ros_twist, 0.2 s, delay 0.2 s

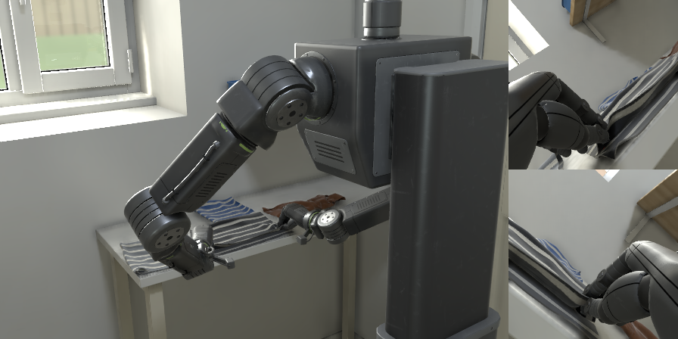R 536 -113 820, 71 8 -70, 69 7 72, 0, tips 10 36 104, 17 40 105, 1 40 107, -10 38 102, -23 40 92. L 534 121 820, 61 -38 -69, -59 37 -72, 0, tips 14 -37 105, 18 -42 106, 7 -40 107, -11 -38 102, -23 -39 92. Base. Camera -655 707 1420, 82 -50 -29, -53 -85 -3

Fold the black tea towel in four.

right_twist: {linear: {x: -0.001, y: 0.000, z: -0.004}, angular: {x: 0.00, y: 0.00, z: 0.00}}
right_gripper: {position: 0.000}
right_thumb: {thumb_x: 0.000, thumb_y: 0.000, thumb_z: 0.000}
right_index: {index_x: 0.000, index_y: 0.000, index_z: 0.000}
right_middle: {middle_x: 0.000, middle_y: 0.000, middle_z: 0.000}
right_ring: {ring_x: 0.000, ring_y: 0.000, ring_z: 0.000}
right_little: {little_x: 0.000, little_y: 0.000, little_z: 0.000}
left_twist: {linear: {x: -0.001, y: 0.000, z: -0.003}, angular: {x: 0.00, y: 0.00, z: 0.00}}
left_gripper: {position: 0.000}
left_thumb: {thumb_x: 0.000, thumb_y: 0.000, thumb_z: 0.000}
left_index: {index_x: 0.000, index_y: 0.000, index_z: 0.000}
left_middle: {middle_x: 0.000, middle_y: 0.000, middle_z: 0.000}
left_ring: {ring_x: 0.000, ring_y: 0.000, ring_z: 0.000}
left_little: {little_x: 0.000, little_y: 0.000, little_z: 0.000}
cmd_vel: {linear: {x: 0.000, y: 0.000}, angular: {z: 0.00}}
